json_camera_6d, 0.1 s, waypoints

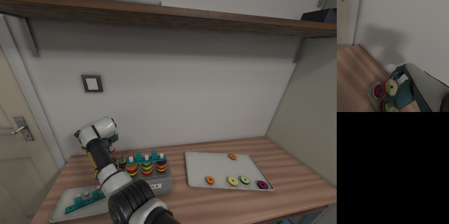R -314 194 701, -4 90 43, -38 -41 83, 42, tips 15 17 124, 24 73 125, 7 75 125, -11 43 56, -22 41 51. Base. Camera 622, 4 -89 -44
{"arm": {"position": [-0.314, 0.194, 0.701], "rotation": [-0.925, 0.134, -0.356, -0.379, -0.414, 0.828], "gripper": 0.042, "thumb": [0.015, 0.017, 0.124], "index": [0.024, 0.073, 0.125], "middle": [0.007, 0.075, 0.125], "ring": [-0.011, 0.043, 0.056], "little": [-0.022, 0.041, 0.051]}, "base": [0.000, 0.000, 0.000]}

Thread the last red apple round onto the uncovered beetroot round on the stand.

{"arm": {"position": [-0.316, 0.195, 0.701], "rotation": [-0.923, 0.133, -0.360, -0.382, -0.415, 0.826], "gripper": 0.028, "thumb": [0.016, 0.028, 0.123], "index": [0.024, 0.068, 0.124], "middle": [0.006, 0.069, 0.123], "ring": [-0.010, 0.042, 0.056], "little": [-0.021, 0.041, 0.052]}, "base": [0.000, -0.001, -0.001]}
